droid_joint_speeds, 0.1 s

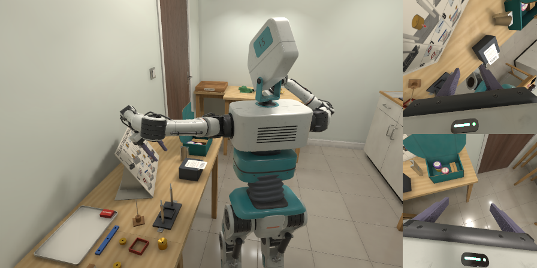R joints 75 41 -48 111 79 -91 17, 513 -111 293, 40 40 -82, 71 -71 0, 128. L joints 66 131 -74 107 131 -90 15, 165 496 207, 5 -47 -88, 62 -68 40, 63. Torso joints 364. Base. Camera -926 415 810, 90 -11 -42, -12 -99 -1

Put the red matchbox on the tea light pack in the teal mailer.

[0.00, 0.00, 0.00, 0.00, 0.00, 0.00, 0.00, 0.00, 0.10, 0.23, -0.24, -0.60, -0.22, -0.50, -1.12, 0.51, 0.000, 0.000, 0.000, 0.00]
